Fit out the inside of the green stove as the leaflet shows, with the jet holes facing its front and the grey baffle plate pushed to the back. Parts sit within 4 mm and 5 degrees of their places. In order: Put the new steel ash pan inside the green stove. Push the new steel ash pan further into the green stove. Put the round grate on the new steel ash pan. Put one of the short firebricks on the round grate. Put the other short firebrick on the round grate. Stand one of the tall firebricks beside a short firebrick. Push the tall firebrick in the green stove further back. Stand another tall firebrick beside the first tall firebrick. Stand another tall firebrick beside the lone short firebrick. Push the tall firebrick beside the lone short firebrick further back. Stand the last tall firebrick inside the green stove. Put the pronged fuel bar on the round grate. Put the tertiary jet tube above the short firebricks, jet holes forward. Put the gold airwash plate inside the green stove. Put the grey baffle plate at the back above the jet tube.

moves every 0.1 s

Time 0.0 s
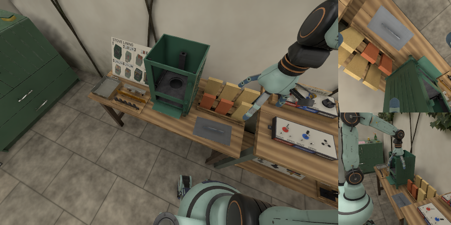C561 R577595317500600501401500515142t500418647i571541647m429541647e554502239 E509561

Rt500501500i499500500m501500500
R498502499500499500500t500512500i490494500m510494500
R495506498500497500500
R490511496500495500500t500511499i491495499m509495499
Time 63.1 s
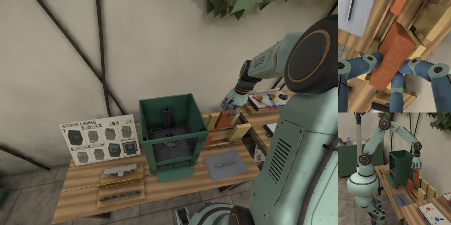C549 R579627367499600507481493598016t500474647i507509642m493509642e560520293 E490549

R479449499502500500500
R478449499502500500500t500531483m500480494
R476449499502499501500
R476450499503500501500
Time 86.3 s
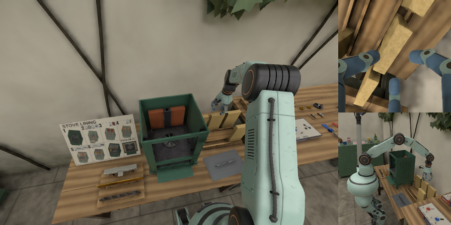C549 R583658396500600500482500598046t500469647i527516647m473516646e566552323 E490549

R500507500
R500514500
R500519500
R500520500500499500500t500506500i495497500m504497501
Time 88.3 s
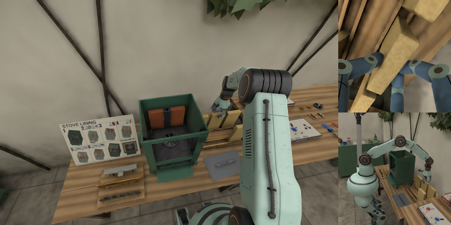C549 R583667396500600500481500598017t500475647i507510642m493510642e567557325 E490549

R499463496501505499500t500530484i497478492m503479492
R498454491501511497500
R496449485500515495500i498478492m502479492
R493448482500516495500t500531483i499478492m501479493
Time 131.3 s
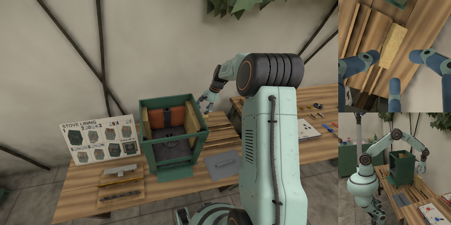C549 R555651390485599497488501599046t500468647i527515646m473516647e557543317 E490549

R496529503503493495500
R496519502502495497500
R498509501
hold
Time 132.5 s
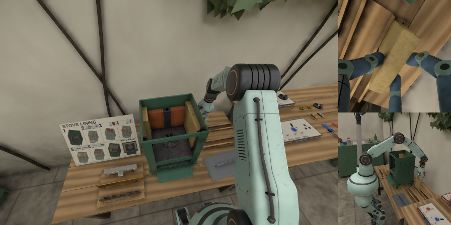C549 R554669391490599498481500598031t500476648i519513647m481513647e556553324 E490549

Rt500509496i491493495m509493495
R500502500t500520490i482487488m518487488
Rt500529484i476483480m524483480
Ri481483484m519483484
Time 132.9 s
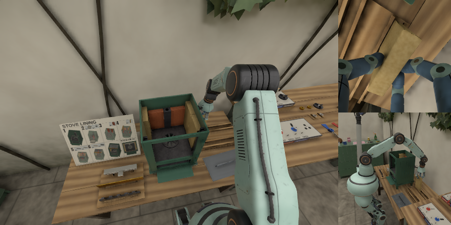C549 R554670390490599498481500598017t500476646i507511641m493511641e556553324 E490549

Rt500530484i486482488m513481488
Rt500528486i490481490m509481490
Ri491480491m509480491
hold
Ri492479490m508479490
R501499500
R501493500t500529484i494479490m506479490
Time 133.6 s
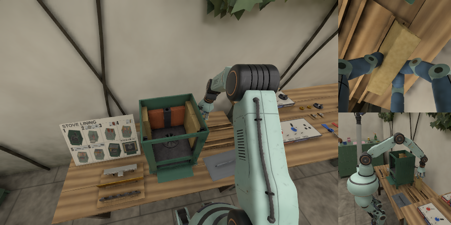C549 R554670390490599498481500598016t500475647i507510642m493510642e556553324 E490549

R500485501
R499473501501498501500t500530484i495479491m505479491
R498463502502495501500
R496453505503491501500i496479492m503479492
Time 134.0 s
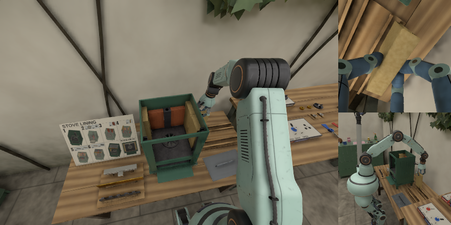C549 R554657391489599500476498597016t500475647i507509642m493509642e555547321 E490549

R493448508504487502500t500531483i497478492
R489448510505485502500i498478492m502478492
R486449510505485502500
R483450509504486501500i499478492m501478493
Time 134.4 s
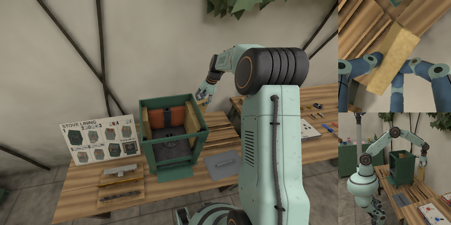C549 R548634396486599504455490589016t500474647i507509642m493509642e554538314 E490549

R480449509504486501500
R478451508505487501500
R477452506505487501500
R476451503505487501500
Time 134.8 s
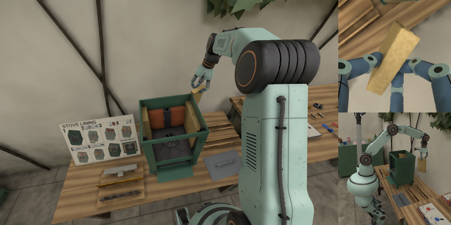C549 R539613399484598508438484577017t500474647i508509642m493509642e550533309 E490549

R475452500505487500500
R474452496505487500500
R474452493505487501500
R475453491504487501500t500532482i499479493
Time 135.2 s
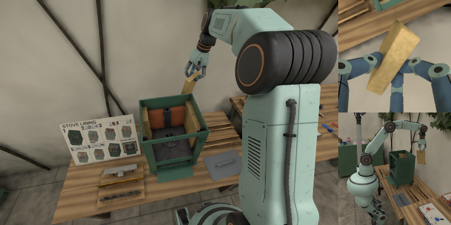C549 R529595397482598512426479564017t500474647i508509642m493509643e547528303 E490549

R475454490504487501500
R475454488504486501500
R474454485504486501500
R474456482504486500500
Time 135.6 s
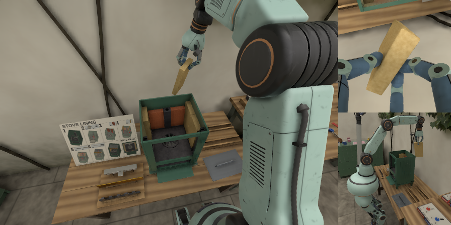C549 R516572391478597514414474543017t500474647i508509642m493509643e544523298 E490549

R474458478503485500500
R475465472501484501500
R476472465499484501500
R477485457498483500500t500533481m500479493
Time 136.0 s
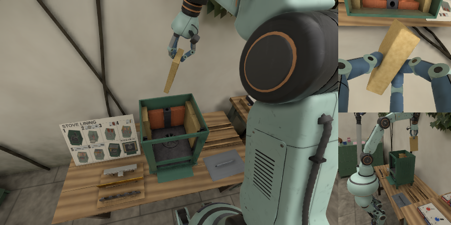C549 R505559377475596510406474521017t500474647i508509642m493509643e541519290 E490549

R478496452497483499500
R480505451496484498500
R481510451495484498500
R483513452495483499500
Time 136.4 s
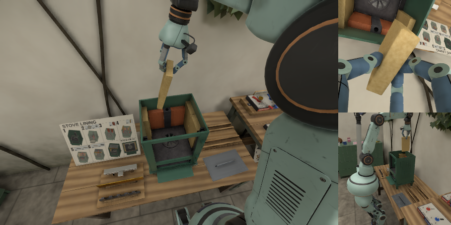C549 R496562355477597498403477499017t500474647i508509643m493509643e541512277 E490549

R484516453495483499500
R486517458495484499500
R488519464495485499500
R492526475496489499500
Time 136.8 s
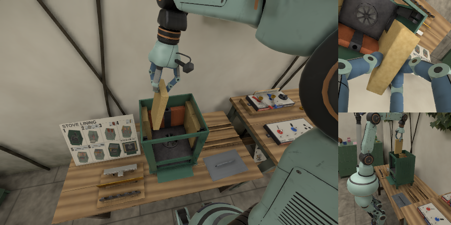C549 R491570338480597487405478478017t500474647i508509643m493509643e542509269 E490549

R495536486497493499500
R498544495498496500500
R499550499
R500553501500500500500
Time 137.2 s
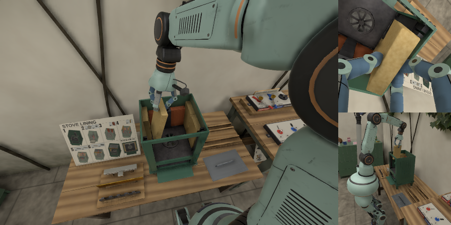C549 R490591335482597484406478473017t500474647i508509643m493509643e541510270 E490549

R500551500
R500546500
R500538500
R500528500
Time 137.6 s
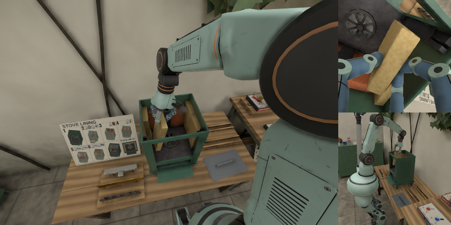C549 R490610335482597484406478473017t500474647i508509643m493509643e538512275 E490549

R500518500
R500508500
hold
hold
hold
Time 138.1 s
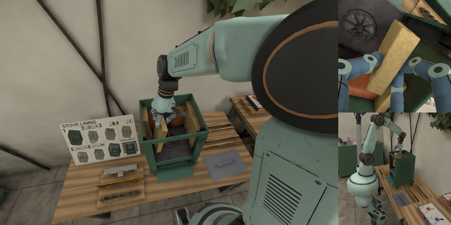C549 R490614335482597484406478473017t500474647i508509643m493509643e538513277 E490549

hold
R497499498
R494499497501500500500
R493499498
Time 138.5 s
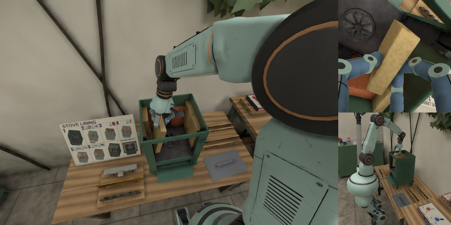C549 R488614335482597485406479473017t500474647i508509643m493509643e537513277 E490549

R493499500
R494500501500501500500
R494501501500502500500
R492501499500503500500
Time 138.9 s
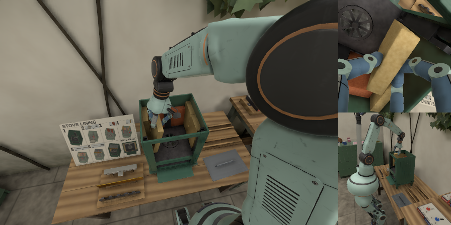C549 R485614335482597486405479475017t500474647i508509643m493509643e536513278 E490549

R490501497500505500500
R489505496500505500500
R491510496500504500500
R495515498
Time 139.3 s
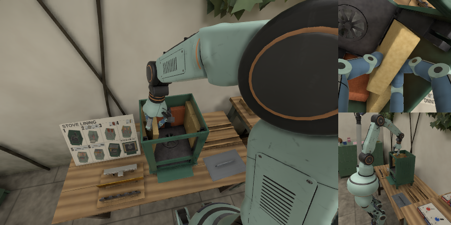C549 R481618333481597487404479481017t500474647i508509643m493509643e534514278 E490549

R499517499
R501514500
R501510500
R500505500
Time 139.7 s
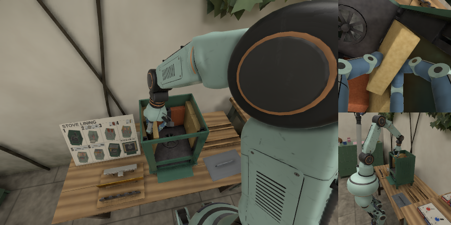C549 R481624333481597487404479481017t500474647i508509643m493509643e533515281 E490549

R500501500
hold
hold
R500501500500500501500t500518492i499489497m501489497
R500500500t500499500i499500500m501500500
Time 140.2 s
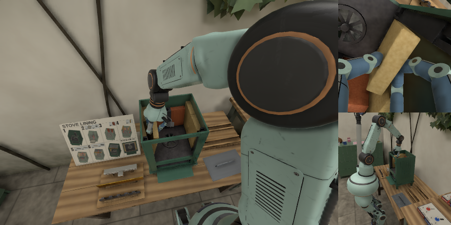C549 R481624333481597487404478481017t500474647i508509643m493509643e533515281 E490549

R500500500500501501500t500498500i502501500m498501500
R500500500500501502500t500496500i504502500m496502500
R500500500500500502500t500496499i511504501m489504501
R500499500500500503500i514504503m484505503
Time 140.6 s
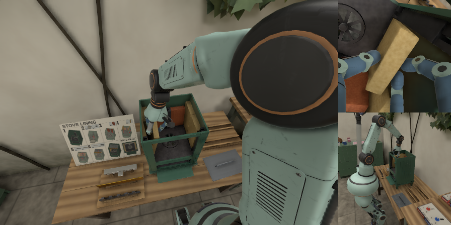C549 R481624333478597487405476482029t500469647i514512643m487512643e533515281 E490549

R501498500501500505500m488503503
R501498501502501506500t500501500
R501498501502501507500t500501500i503500501m497500501
R501497501501501509500i502500501
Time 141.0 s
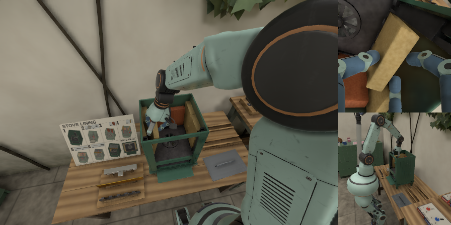C549 R481623334468594490407467482041t500468646i523514646m477514646e536514279 E490549

R501496501501501510500
R500497501502502509500m499500501
R497497499501501508500t500501500
R493495499500500507500
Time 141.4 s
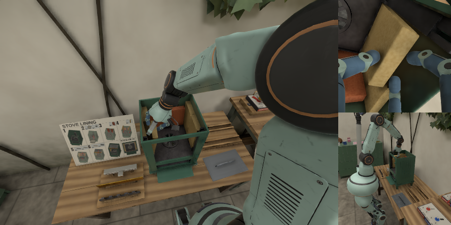C549 R480621334456590492412455483042t500469646i524514646m476514647e538513277 E490549

R491495499500500505500
R490495498500500504500
R493497498t500503500
hold
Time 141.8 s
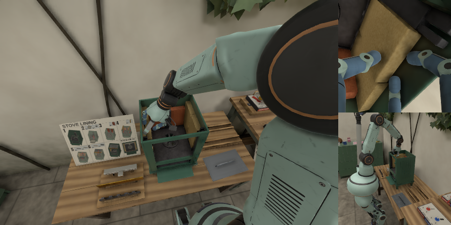C549 R476619333452587492414451483040t500471646i524514646m476514647e538513277 E490549

hold
hold
hold
hold
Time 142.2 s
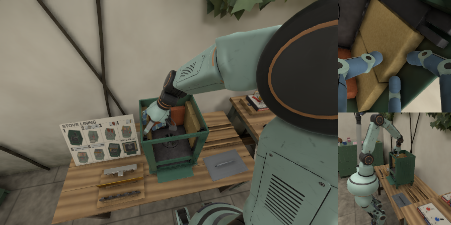C549 R476619333452587491414451483039t500472646i524514646m476514647e538513277 E490549

R501494499500499500500t500504500i496498500m505497499
R502485498501496499500m505497499
R502475495503492497500t500504500i496498500m505497500
R499469490505489496500t500500501i500499500m501500500
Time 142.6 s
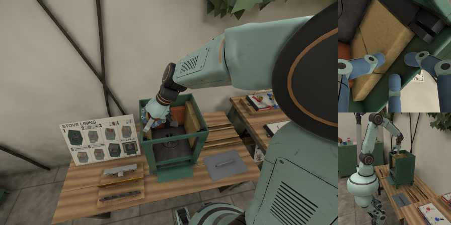C549 R477611331455589491415454475030t500476646i520512646m480511646e540511273 E490549

R492467484505486496500t500506498i492495497m508496497
R486470480505484495500t500503500i498498500m501499500
R480478477506483494500t500507498i492495497m508495497
R476487475506483494500t500498501i502501501m498501501
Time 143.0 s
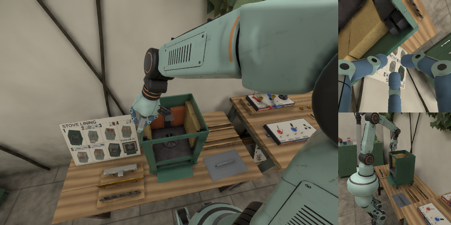C549 R471600322465593489420465451019t500481645i515508645m485509645e541509266 E490549

R473499473505483494500t500499501i502501501m498501501
R470511472504483495500
R470523471504483495500
R471531471504483495500
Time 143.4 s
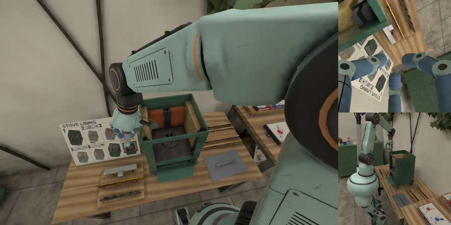C549 R458607310476596488433475430025t500479647i518510646m482510646e536510267 E490549

R473537472504484495500
R476541474504485495500
R478543475504485496500
R480544477503485496500
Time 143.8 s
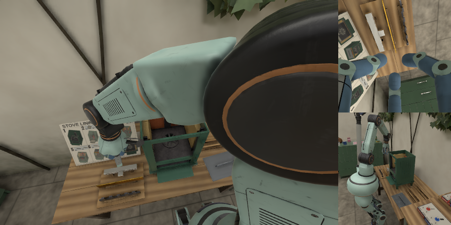C549 R448625298486599490450485415025t500479647i518510646m482510646e523514270 E490549

R482547478503485496500
R483547480503486496500
R484548482503486497500
R485549483503486497500
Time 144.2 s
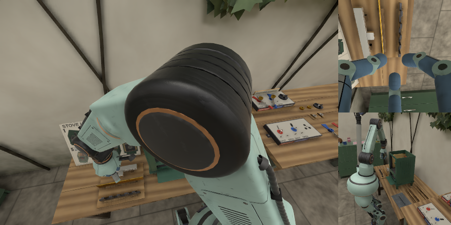C549 R441646290495600492469491405025t500479647i518510646m482510646e506523273 E490549

R486550484503486497500
R488551485502485497500
R489551486502485497500
R489552488503485497500
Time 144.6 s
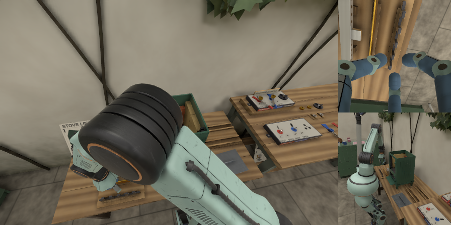C549 R436668283502600496491496401025t500479647i518510646m482510646e490536274 E490549

R490551489503485497500
R492551490502486497500
R493546492502487498500
R495540494502489498500
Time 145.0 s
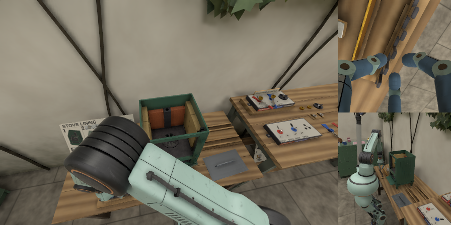C549 R433689280507600500512499401025t500479647i518510646m482510646e476552274 E490549

R497529495502492499500
R498518497501494499500
R499509499
hold
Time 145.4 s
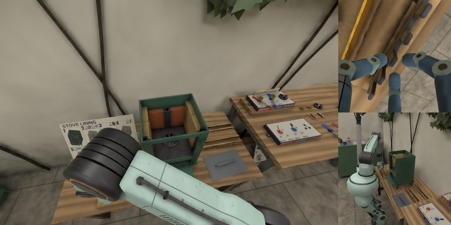C549 R432696279508600501519500402025t500479647i518510646m482510646e472560273 E490549

hold
hold
hold
R500506500
R500513500
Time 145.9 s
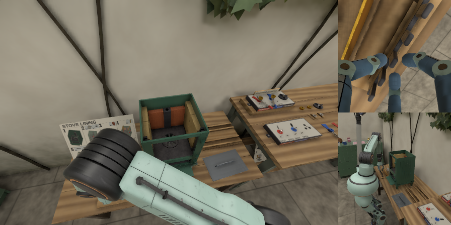C549 R432698279508600501519500402025t500479647i518510646m482510646e471561273 E490549

R501519500
R500521501t500505500i497498501m503498501
R500519500
R500513500t500505500i496498500m504498500
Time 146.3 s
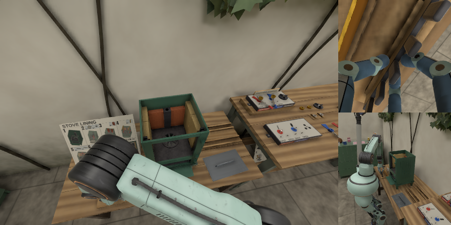C549 R432706279509600501519500402019t500483647i516509647m484509647e469568274 E490549

R500507500t500505500i495497500
Rt500505500i500500499m500500499
Rt500505500
Rt500504498i494496497m506496498
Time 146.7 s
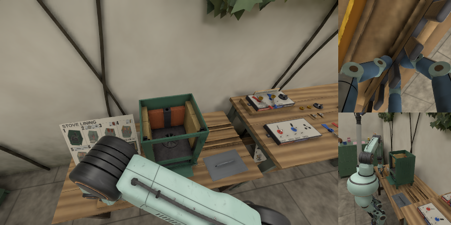C549 R432707279508600501519500402015t500488647i514509646m485509646e468569274 E490549

Rt500513492i481488489m518489490
Rt500521486i471482480m528483480
Rt500524484i474482479m526483479
Rt500525483i480483483m520484483
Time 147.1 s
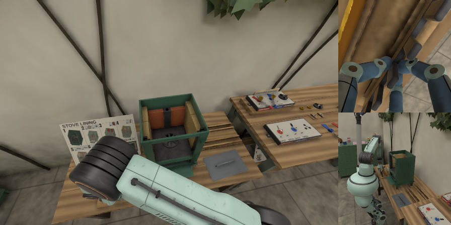C549 R432708279508600501519500402003t500488646i505506643m494507643e468569274 E490549

Rt500524485i478484481m522484482
Rm522484481
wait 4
R500498500
hold
